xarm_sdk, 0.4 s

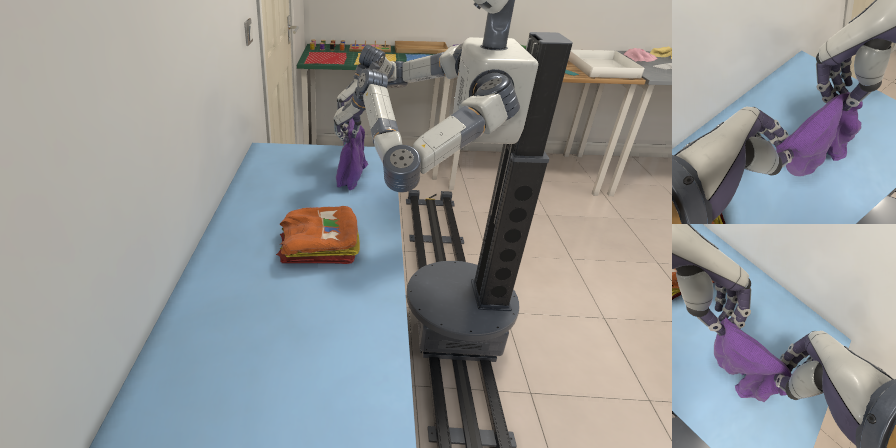R 475 -73 188, -19 21 -96, 96 25 -13, 4, tips 16 39 123, 21 59 126, 5 59 125, -13 53 122, -28 56 109. L 474 50 188, -19 -20 -96, -96 24 14, 4, tips 15 -40 123, 21 -59 125, 4 -59 124, -12 -53 122, -27 -55 109. Base. Camera 428 1546 816, 5 -83 -55, -100 -7 1
right.set_servo_cartesian([475.5, -72.5, 188.3, -172.0, -14.1, 102.6])
right.set_gripper_position(38)
right.move_thumb(16.1, 39.5, 122.9)
right.move_index(20.9, 59.0, 125.5)
right.move_middle(4.5, 58.6, 124.7)
right.move_ring(-12.6, 53.4, 121.9)
right.move_little(-27.5, 55.9, 108.8)
left.set_servo_cartesian([474.2, 49.9, 187.8, 172.0, -13.9, -102.0])
left.set_gripper_position(34)
left.move_thumb(15.0, -39.7, 123.1)
left.move_index(21.1, -58.5, 125.5)
left.move_middle(3.8, -58.5, 124.5)
left.move_ring(-12.5, -53.4, 121.9)
left.move_little(-27.1, -55.0, 109.4)
base.move(0.0, 0.0, 0.0)

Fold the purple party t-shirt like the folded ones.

right.set_servo_cartesian([506.1, -72.5, 170.0, -169.3, -15.0, 101.1])
right.set_gripper_position(0)
right.move_thumb(16.2, 50.4, 118.9)
right.move_index(20.4, 50.0, 122.5)
right.move_middle(3.8, 56.0, 123.6)
right.move_ring(-12.5, 54.0, 121.8)
right.move_little(-27.5, 55.8, 108.8)
left.set_servo_cartesian([505.4, 50.8, 170.0, 169.3, -14.9, -100.2])
left.set_gripper_position(0)
left.move_thumb(16.7, -51.2, 118.9)
left.move_index(20.5, -49.4, 122.4)
left.move_middle(4.0, -55.2, 123.0)
left.move_ring(-12.5, -53.3, 121.9)
left.move_little(-27.0, -55.0, 109.4)
